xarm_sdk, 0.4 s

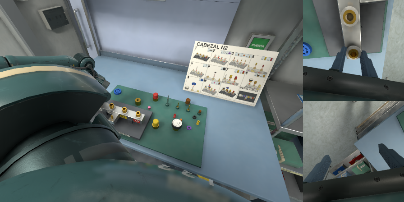R 358 -214 330, 0 0 -100, 0 100 0, 110. L 198 569 102, -1 1 -100, -99 -14 1, 32. Base. Head 47 46. Camera 84 59 563, 47 51 -72, 73 -68 0
right.set_servo_cartesian([357.5, -213.8, 330.1, 180.0, 0.0, -180.0])
right.set_gripper_position(850)
left.set_servo_cartesian([198.1, 569.2, 101.8, 179.3, 0.5, -82.1])
left.set_gripper_position(247)
base.move(0.0, 0.0, 0.0)
head.move(47.2, 45.8)

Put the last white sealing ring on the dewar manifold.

right.set_servo_cartesian([357.6, -213.7, 330.1, 180.0, 0.0, -180.0])
left.set_servo_cartesian([198.0, 569.2, 89.2, 179.3, 0.6, -82.1])
left.set_gripper_position(363)
base.move(0.1, 0.0, 0.0)
